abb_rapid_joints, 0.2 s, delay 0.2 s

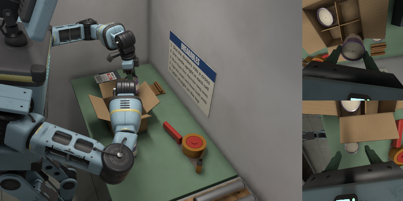R joints 82 27 -76 112 -107 96 -28, 392 -64 960, 0 8 -100, 94 33 3, 72. L joints 86 45 -69 113 -104 97 -133, 454 197 1016, 12 -5 -99, 28 96 -1, 65. Torso joints 490. Base. Camera 306 -920 1794, 16 76 -63, 98 -20 1
T_ROB_R: MoveAbsJ [81.6,26.6,-75.7,112.0,-106.9,96.4,-28.3], vmax, fine, tool0;
T_ROB_R: g_MoveTo 72.2;
T_ROB_L: MoveAbsJ [86.4,44.8,-69.5,112.6,-103.6,96.6,-132.6], vmax, fine, tool0;
T_ROB_L: g_MoveTo 64.9;
Set_torso [490.1];
Set_base [0.0,0.0,0.0];

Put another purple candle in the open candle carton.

T_ROB_R: MoveAbsJ [80.2,27.6,-76.5,111.7,-108.0,96.3,-24.8], vmax, fine, tool0;
T_ROB_L: MoveAbsJ [85.2,43.5,-71.1,113.0,-102.6,97.7,-134.0], vmax, fine, tool0;
T_ROB_L: g_MoveTo 59.1;
